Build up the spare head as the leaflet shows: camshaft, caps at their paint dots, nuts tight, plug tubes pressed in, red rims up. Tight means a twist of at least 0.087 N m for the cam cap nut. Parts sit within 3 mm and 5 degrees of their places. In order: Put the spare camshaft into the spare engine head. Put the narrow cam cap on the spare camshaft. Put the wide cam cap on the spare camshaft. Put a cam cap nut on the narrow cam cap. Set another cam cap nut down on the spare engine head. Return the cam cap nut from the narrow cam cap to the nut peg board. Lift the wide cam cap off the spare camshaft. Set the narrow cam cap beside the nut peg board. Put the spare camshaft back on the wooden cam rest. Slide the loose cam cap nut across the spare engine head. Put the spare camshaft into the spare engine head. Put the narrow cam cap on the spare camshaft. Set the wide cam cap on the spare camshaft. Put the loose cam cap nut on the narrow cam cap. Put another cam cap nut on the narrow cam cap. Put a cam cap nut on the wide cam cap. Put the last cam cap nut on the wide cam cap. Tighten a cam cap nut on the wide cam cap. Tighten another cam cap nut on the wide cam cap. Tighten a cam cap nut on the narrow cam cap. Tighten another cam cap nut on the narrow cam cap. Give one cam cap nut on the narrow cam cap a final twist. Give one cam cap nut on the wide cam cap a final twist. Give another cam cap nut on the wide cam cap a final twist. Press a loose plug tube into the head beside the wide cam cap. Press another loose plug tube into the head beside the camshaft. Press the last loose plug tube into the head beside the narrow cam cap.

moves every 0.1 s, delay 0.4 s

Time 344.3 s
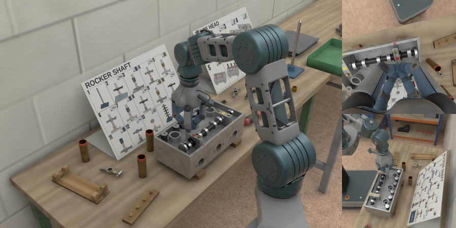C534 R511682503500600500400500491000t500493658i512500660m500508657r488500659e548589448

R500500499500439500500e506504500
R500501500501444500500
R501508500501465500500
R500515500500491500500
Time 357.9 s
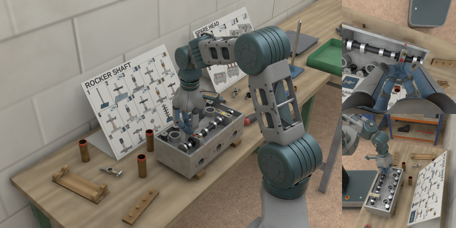C534 R511685504500600501400500499000t500495657i509500658m500509658r490500659e548590449

R500507500499562500500
R500507500500562500500
R499507500500561500500e496499500
R499507500500561500500e496500501
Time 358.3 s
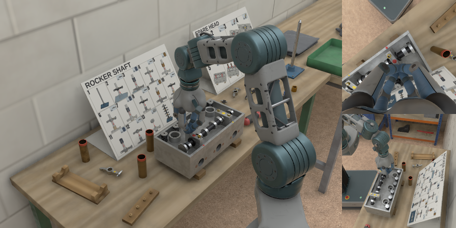C534 R511685504500600500428500570000t500495657i508500657m500510658r490500659e546589449

R500507500500562500500
R499507500500562500500
R500507500499562500500
R500507500499562500500
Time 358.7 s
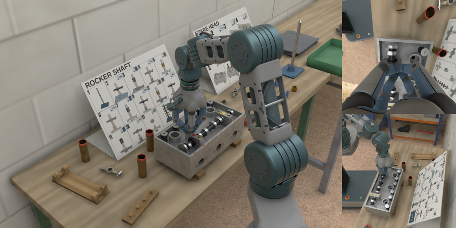C534 R511685503500600500520500598000t500495657i508500657m500510659r490500659e545588448

R500507500499562500500
R500507500500561500500e493500500
R499507500500561499500e493500500
R500507500499562499500
